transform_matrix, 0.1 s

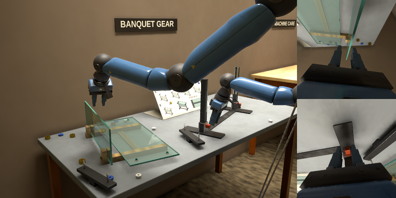R 512 -70 74, 27 8 -96, -29 96 0, 29. L 730 451 223, 54 -12 -83, 28 96 4, 30. Base. Camera -326 948 532, 78 -57 -25, -59 -80 -2
right matrix: -0.920 -0.286 0.267 0.512 -0.275 0.958 0.076 -0.070 -0.278 -0.004 -0.961 0.074; gripper: 0.029
left matrix: -0.793 0.279 0.542 0.730 0.256 0.959 -0.119 0.451 -0.553 0.045 -0.832 0.223; gripper: 0.030
base: 0.000 0.000 0.000

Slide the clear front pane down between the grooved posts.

right matrix: -0.920 -0.285 0.267 0.512 -0.275 0.958 0.076 -0.070 -0.278 -0.004 -0.961 0.074
left matrix: -0.798 0.220 0.561 0.733 0.185 0.976 -0.119 0.466 -0.574 0.008 -0.819 0.222
